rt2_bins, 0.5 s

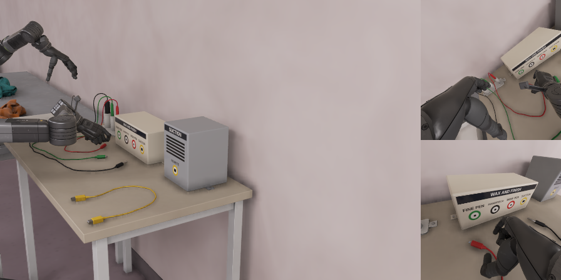R 573 -73 40, 36 35 -87, 69 -72 0, 30, tips 16 16 107, 16 78 107, 6 44 74, -10 41 66, -22 39 60. L 472 75 308, 0 0 -100, -100 0 0, 96, tips 15 12 123, 21 -106 124, 4 -106 125, -13 -107 122, -28 -104 102. Base. Camera -140 -2013 702, 53 79 -31, 83 -55 2

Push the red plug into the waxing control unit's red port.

0 137 135 115 128 128 129 196 128 132 128 128 124 129 128 128 128 128 128 128 128 128 128 128 128 128 128 128 128 0 128 128 128 128 128 128 128 128 128 128 128 128 128 128 128 128 128 128
